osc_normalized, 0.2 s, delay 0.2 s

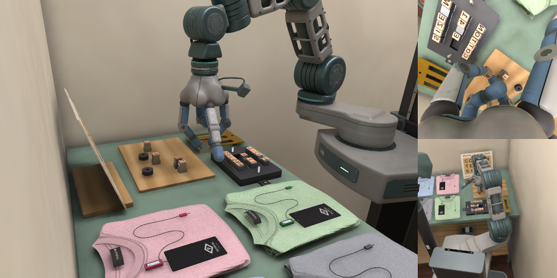R 529 40 78, -1 0 -100, 100 6 -1, 13, tips 0 -16 157, 126 0 136, 0 16 157, 23 0 98. Base. Camera 650 702 353, -18 -91 -37, -98 19 2

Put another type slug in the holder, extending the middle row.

[-0.234, -0.041, -0.014, -0.010, 0.069, 0.112, 1.00, 0.000, 0.000, 0.000, 0.000, 0.000, 0.000, 0.000, 0.000, 0.000, 0.000, 0.000, 0.000, 0.000, 0.000, 0.000]
